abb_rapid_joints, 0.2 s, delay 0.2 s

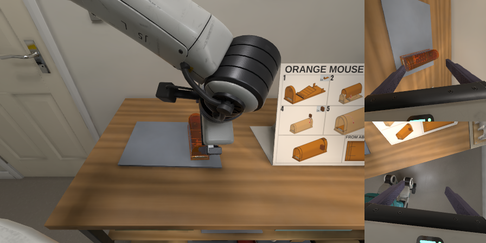R joints -11 135 38 87 -44 108 -156, 370 -348 1097, 0 0 -100, 0 -100 0, 128. L joints 143 14 -121 118 -86 76 29, 465 114 933, 59 29 -76, 68 33 65, 128. Torso joints 203. Base. Head 24 37. Camera 149 35 1186, 73 32 -61, 40 -92 0
T_ROB_R: MoveAbsJ [-10.9,135.3,37.6,86.6,-44.2,108.2,-155.7], vmax, fine, tool0;
T_ROB_R: g_MoveTo 128.0;
T_ROB_L: MoveAbsJ [143.3,13.6,-121.0,118.4,-85.7,75.5,29.4], vmax, fine, tool0;
T_ROB_L: g_MoveTo 128.0;
Set_torso [202.9];
Set_base [0.0,0.0,0.0];
Set_head [23.7,37.3];

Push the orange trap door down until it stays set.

T_ROB_R: MoveAbsJ [-11.0,135.4,37.6,86.5,-44.2,108.2,-155.7], vmax, fine, tool0;
T_ROB_L: MoveAbsJ [142.8,13.6,-121.4,118.5,-86.6,75.2,29.5], vmax, fine, tool0;
Set_head [23.6,37.3];
